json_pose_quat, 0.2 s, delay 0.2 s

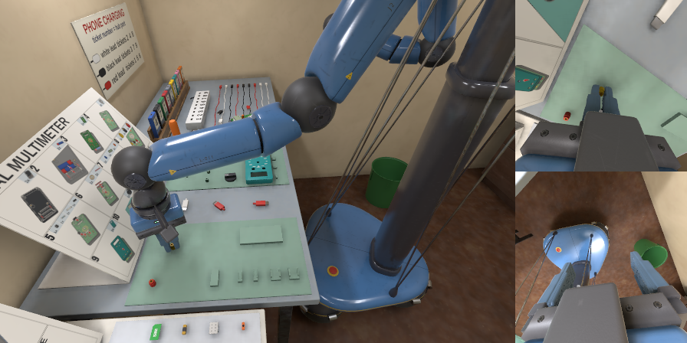R 266 -250 99, 0 0 -100, 0 -100 0, 94. L 474 523 21, 0 0 -100, -69 -72 0, 9. Base. Camera 153 751 509, 30 -70 -65, -93 -36 -4
{"right": {"position": [0.266, -0.250, 0.099], "rotation": [0.002, 1.000, -0.001, 0.000], "gripper": 0.094}, "left": {"position": [0.474, 0.523, 0.021], "rotation": [0.000, 0.928, -0.374, 0.000], "gripper": 0.009}, "base": [0.000, 0.000, 0.000]}

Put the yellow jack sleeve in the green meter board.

{"right": {"position": [0.265, -0.250, 0.099]}, "left": {"position": [0.475, 0.519, 0.031], "gripper": 0.006}}
